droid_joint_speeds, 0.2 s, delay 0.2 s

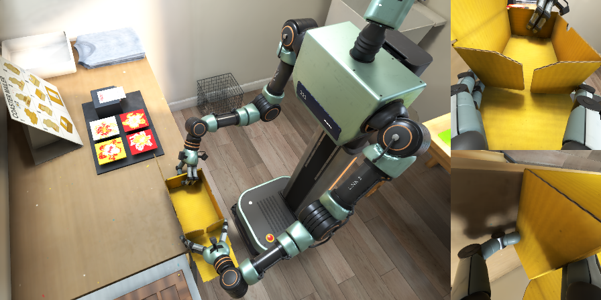R joints 6 -2 91 31 -70 -101, 555 -105 21, 44 51 -74, -23 86 46, 13, tips 0 -17 128, 12 15 129, -12 11 130. L joints 31 8 43 72 -87 -17, 556 106 23, 3 -91 -42, -100 -3 -1, 126, tips 0 86 139, 12 -80 143, -12 -76 145. Torso joints 747. Base. Camera 700 420 1028, -30 -49 -82, -90 43 7

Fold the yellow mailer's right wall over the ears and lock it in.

[0.23, 0.01, 0.06, -0.12, -0.66, 0.48, 1.00, 0.000, 0.030, -0.020, 0.000, -0.019, -0.012, 0.000, -0.024, -0.008, -0.04, 0.01, 0.08, 0.01, -0.01, 0.03, 0.00, 0.000, 0.000, 0.000, 0.000, 0.000, 0.000, 0.000, 0.000, 0.000, 0.000, 0.000, 0.000, 0.00]
